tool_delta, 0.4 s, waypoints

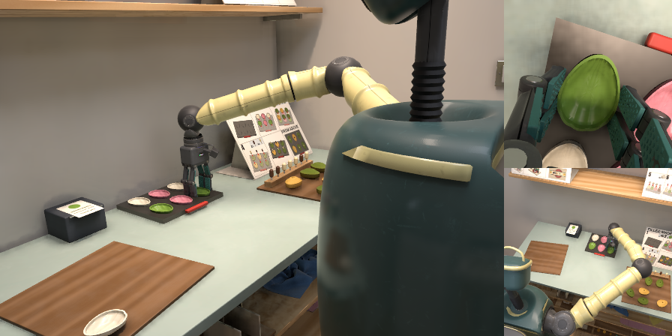R -201 479 1374, 0 100 0, -61 0 -79, 57. Base. Camera 514, -1 29 96, 100 5 0

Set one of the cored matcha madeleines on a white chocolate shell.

R500500500500500500513 B501500500
